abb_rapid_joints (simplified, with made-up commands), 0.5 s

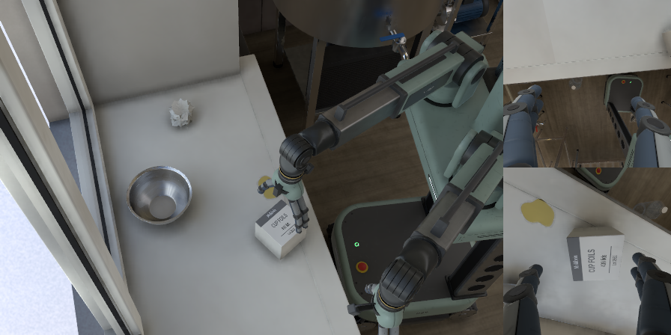R joints -33 102 206 0 -95 -93, 587 184 1114, 10 7 -99, -60 80 0, 126, tips 0 -75 145, 12 74 147, -12 74 147. L joints 44 116 177 0 -115 46, 439 545 1237, 0 0 -100, 0 -100 0, 126, tips 0 75 145, 12 -74 147, -12 -74 147. Torso joints 715. Camera 764 910 2535, -7 -52 -85, -99 13 0
T_ROB_R: MoveAbsJ [-33.3,102.2,205.8,0.2,-95.0,-93.4], v10, fine, tool0;
T_ROB_R: g_MoveTo 126.1;
T_ROB_R: Set_thumb [0.0,-75.4,145.3];
T_ROB_R: Set_index [11.5,73.7,146.7];
T_ROB_R: Set_middle [-11.5,73.7,146.6];
T_ROB_L: MoveAbsJ [43.9,115.6,176.8,0.0,-115.2,46.1], v10, fine, tool0;
T_ROB_L: g_MoveTo 126.1;
T_ROB_L: Set_thumb [0.0,75.2,145.4];
T_ROB_L: Set_index [11.5,-74.1,146.5];
T_ROB_L: Set_middle [-11.5,-74.1,146.5];
Set_torso [715.0];

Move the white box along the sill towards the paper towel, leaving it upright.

T_ROB_R: MoveAbsJ [-34.8,101.3,214.5,0.1,-95.0,-91.6], v80, fine, tool0;
T_ROB_R: Set_thumb [0.0,-74.9,145.2];
T_ROB_R: Set_index [11.5,73.9,147.1];
T_ROB_R: Set_middle [-11.5,73.4,147.1];
